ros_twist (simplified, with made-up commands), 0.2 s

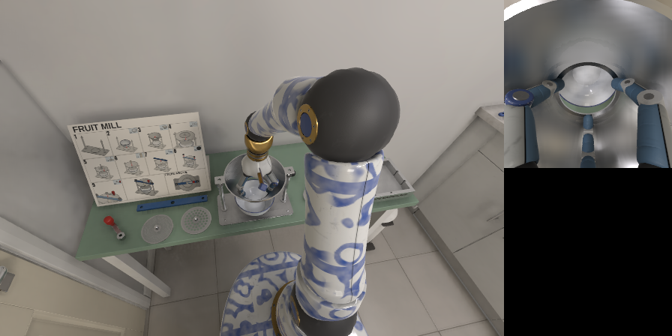R 439 45 945, 2 4 -100, 52 86 4, 79, tips 0 -48 147, 41 24 149, -41 24 148. Base. Head -11 50. Camera 16 136 1548, 63 -12 -77, -19 -98 0

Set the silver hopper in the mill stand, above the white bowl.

twist: {linear: {x: -0.001, y: 0.000, z: -0.038}, angular: {x: 0.00, y: 0.00, z: 0.00}}
gripper: {position: 0.142}
thumb: {thumb_x: 0.000, thumb_y: 0.000, thumb_z: 0.000}
index: {index_x: 0.000, index_y: 0.000, index_z: 0.000}
middle: {middle_x: -0.006, middle_y: -0.006, middle_z: 0.004}
cmd_vel: {linear: {x: 0.000, y: 0.000}, angular: {z: 0.00}}
head: {pan: 0.00, tilt: 0.00}
